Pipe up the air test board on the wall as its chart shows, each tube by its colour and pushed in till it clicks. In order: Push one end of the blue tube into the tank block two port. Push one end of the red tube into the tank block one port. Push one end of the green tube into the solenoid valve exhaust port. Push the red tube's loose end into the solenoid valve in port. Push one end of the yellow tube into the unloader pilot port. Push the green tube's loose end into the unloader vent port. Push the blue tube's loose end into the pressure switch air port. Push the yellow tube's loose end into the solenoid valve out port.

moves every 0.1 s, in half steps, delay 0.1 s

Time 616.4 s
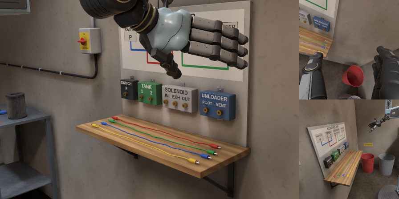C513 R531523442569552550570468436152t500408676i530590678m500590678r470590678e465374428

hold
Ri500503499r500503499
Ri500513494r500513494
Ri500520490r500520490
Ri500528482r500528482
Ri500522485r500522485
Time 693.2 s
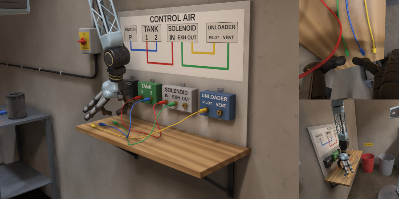C513 R457598611487594530404495473016t500479658i530622659m500519660r470623659e433421594

R513530499506502507500
R510532497505502504500
R505532498505502504500
R503528499
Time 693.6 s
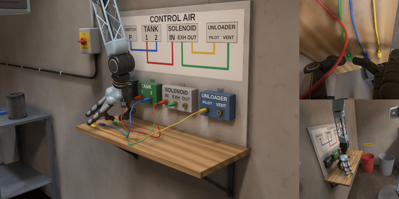C513 R459604611483593533404492475016t500479658i530622659m500519660r470622659e439428592

R503522499t500502500i500503498m500498500r500502498
R502514501t500505500m500495500
R500510500
R498508499t500504500m500495500r500503497
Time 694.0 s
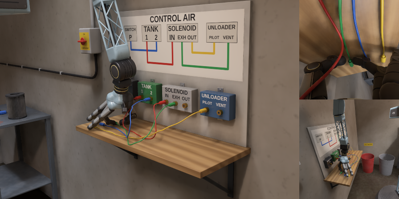C513 R460608611483592535404492475013t500480658i530623658m500517660r470622660e440433592

Rt500503500m500495500
Rt500503501m500495500
Rm500495500
Rt500503501m500495500
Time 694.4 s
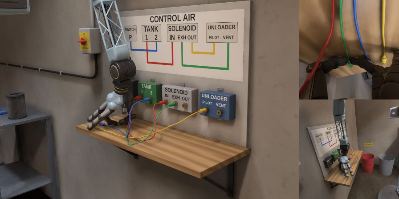C513 R460609611483592535404492475003t500485657i530625657m500511660r470621660e440433592

R498504499t500503501m500495500
R496498499t500499500m500499499
R496490499t500502499i500498502m500495497r500502498
R496478499t500505497i500493506m500491494r500498501
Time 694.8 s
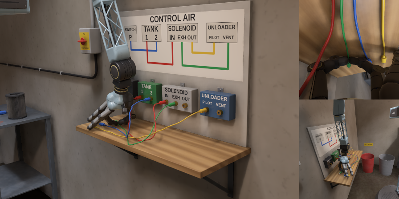C513 R460608611483592535404492475000t500486658i530625657m500509661r470621661e440433592

R499468497t500504498m500493496r500494505
R501474498i500492506m500492496r500493505
Ri500492506m500494497r500496503
Rt500503499i500492506
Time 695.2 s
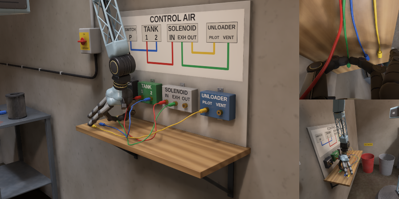C513 R460603611483592535404492475000t500486658i530618662m500508661r470614666e440428592

Ri500492505r500497502
Ri500492505r500498501
R497496501501500498500t500503498i500493504
R488480504499502491500i500494503r500498501
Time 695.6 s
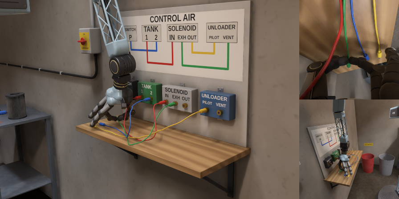C513 R460603611483592535404491475000t500486658i530608669m500508661r470610669e440428592

R476458501497502481500r500497502
R475436492497506475500r500496502
R481426477496510471500i500499501r500496502
R502424458498514471500t500504498i500497502m500493496r500496502e414434518
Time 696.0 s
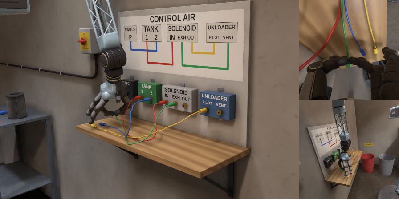C513 R457597611491594534403499476000t500486658i530602672m500508661r470608670e428419596

R522428438501520477500t500505497i500495503m500492495r500494503e445444504
R546440421502524484500i500495503m500491495r500493504e475462497
R559454416502524490500t500506497i500495502m500490494r500493503e506478491
R568468415502524494500m500489493r500494503e537486482
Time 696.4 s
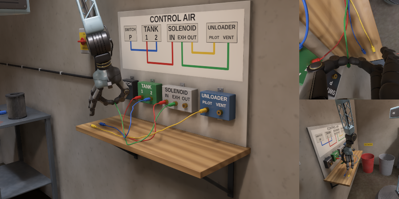C513 R459582601512594533402517488000t500486658i530599674m500508661r470602673e415407598

R574476415503524497500m500491495e560492474
R576482411504524500500t500504498m500493496
R577484412506524502500t500503498i500503499m500494497r500502499
R578490417507524505500i500505498r500504498
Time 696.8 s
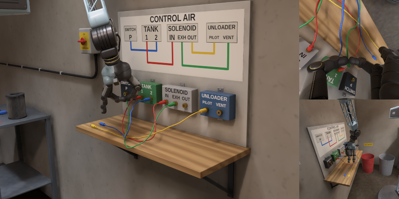C513 R476574580522592532403521508000t500486658i530595676m500508661r470595676e427405593

R580492417506526507500i500505498r500505497
R580494416506526507500i500504498r500505498
R582496416506524507500
R582498418507524509500
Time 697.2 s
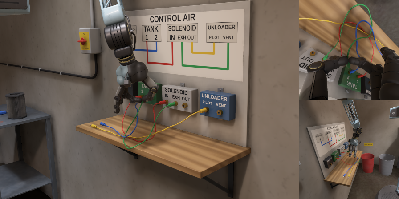C513 R493573563525591532405516527000t500486658i530600674m500508661r470600674e447404581

R583498419506524511500
R585500420508526512500
R585502421508526512500
R585506426509526514500
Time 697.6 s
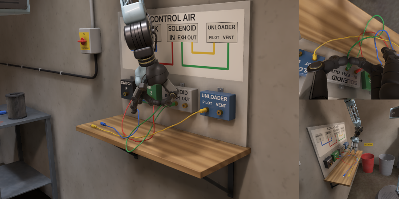C513 R510573546524592533411507545000t500486658i530601673m500508661r470602673e467403562

R586510429509528514500i500501500r500500499
R589514432511528517500
R589516438512530520500t500504498i500498501m500493496r500498500
R579518452509530521500t500505497i500496502m500492495r500496502
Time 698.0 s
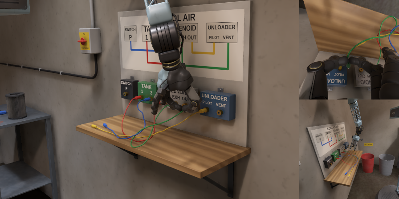C513 R528575531520592535422494562000t500486658i530602673m500508661r470601673e482405541

R566518468509528521500i500496502m500491495r500495503
R547514489508522518500t500506497i500495502m500490494
R528510500506516513500m500489493r500497502
R514504503502510505500t500507496r500498501
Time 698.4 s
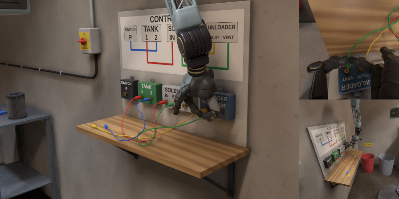C513 R542579523513592538437478575000t500486658i530598675m500508661r470597675e491411527

R506500502
Rt500506497i500499500m500490494r500498500
R500500500500500500500t500504498m500493496r500499500
Rt500503498i500503499m500494497r500503499
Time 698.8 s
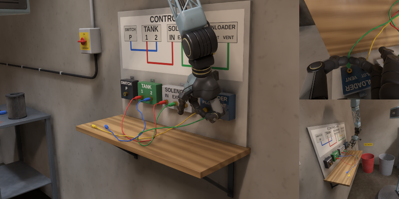C513 R545579524513592538441476577000t500486658i530595676m500508661r470595676e491412527

Ri500505498r500506498
R500496504497500503500i500506498r500506497
R506494511493498506500i500504498r500504498
R512494518493498506500t500504498m500494497
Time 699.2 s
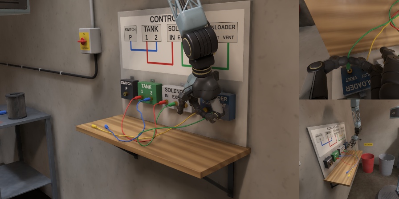C513 R545579524512592537442476577000t500486658i530599674m500507661r470599674e491412528

R513496516t500503498m500495497
R512498509i500501499r500501499
R510500508i500501499
R511500511
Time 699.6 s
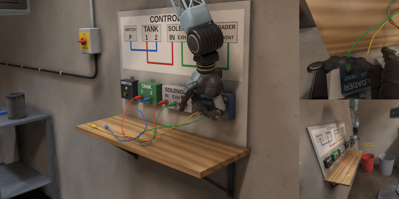C513 R547578527509593535442477578000t500486658i530601673m500507661r470602673e490413531

R512498513
R514498514
R516500515i500501500
R518500515
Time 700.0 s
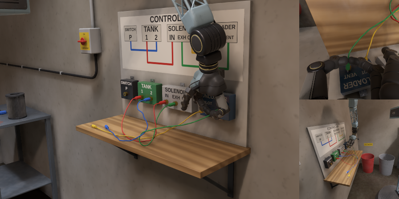C513 R550578529509593535442476578000t500486658i530602672m500507661r470602672e489414533

R517500517
R517498517t500504498i500498501m500494497r500499501
R518496515t500505498i500496502m500493496r500496503
R515496512i500495502m500492496r500494504
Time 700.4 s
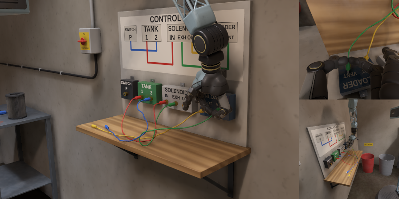C513 R551579531508593535440477577000t500486658i530603672m500507660r470604671e489416534

Rt500506497i500496502m500491495r500492504
R512498509r500494503
Rm500490494r500494503
Rt500507496i500498501r500492504
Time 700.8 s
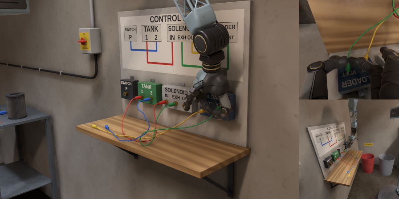C513 R552579532509593536438477575000t500486658i530598675m500507661r470604671e489416533

R501498498i500498501
R486498486
R477500476
R476500473i500498501m500489494r500494503
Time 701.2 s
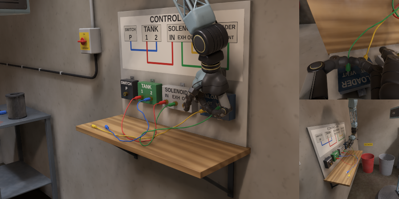C513 R551578531509593536439477576000t500486658i530596675m500507661r470601673e489415533

R475500477t500505497m500491495
R474500479t500504498m500494496r500498501
R481500484t500503498i500502499m500495497r500502499
R491500490i500505498r500504498
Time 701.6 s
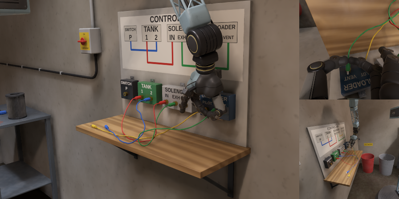C513 R546579526509593535441477577000t500486658i530595676m500507661r470596676e490413531

Ri500506497r500505498
R500500500r500505498
hold
R500502500496496505500i500502499
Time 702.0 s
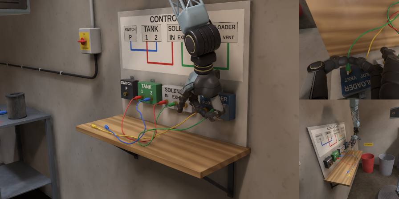C513 R545579525509593535441477578000t500486658i530600674m500507661r470601674e490412531

R502506501489490511500
R502510505486488514500
R504510506484486513500t500504498m500494497
R503510503484486513500t500503498
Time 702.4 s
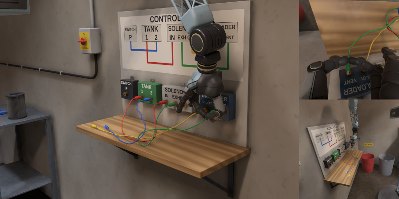C513 R545580525501595530439477576000t500486658i530602673m500507661r470602673e488416535

R503510503484486513500
R503508503487490510500r500500499
R501504503
R500502500497498501500
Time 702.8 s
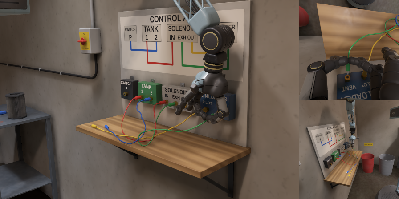C513 R545582525490598519434479572000t500486658i530602673m500507661r470602673e486424544

hold
R500500500
hold
R504498501
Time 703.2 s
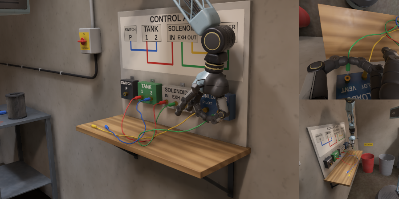C513 R545582525489598518433480571000t500486658i530602673m500507661r470602672e486425544

R509498506501500498500
R512500509
R511500511
R509500510
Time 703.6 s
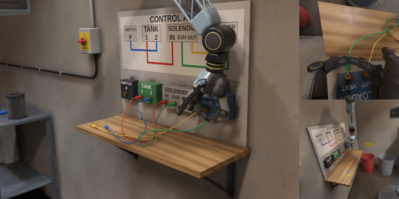C513 R547582526490598518433480571000t500486658i530602673m500507661r470602672e486425545

R509498510
R506500507
R505500504
R503500503
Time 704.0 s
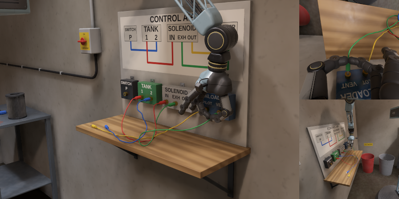C513 R549582528490598518433480571000t500486658i530602673m500507661r470602672e486426545

hold
R501494503t500504498e502492494
R502488501i500498501m500493496r500498502
R502484501t500505497i500496502m500492495r500496503
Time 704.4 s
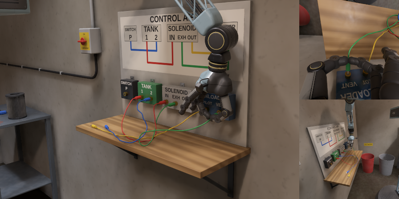C513 R549582528490598518433480571000t500486658i530602673m500507661r470602672e486426545

R503482503t500506497i500495503m500491495r500495503
R504486506i500495502m500490494r500495502
R507492505t500507496m500489493r500496502
R509496506i500497501
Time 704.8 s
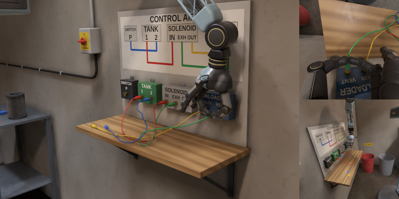C513 R549579529490598518433480571000t500486659i530598675m500507661r470598675e485424545

hold
hold
hold
R501498503
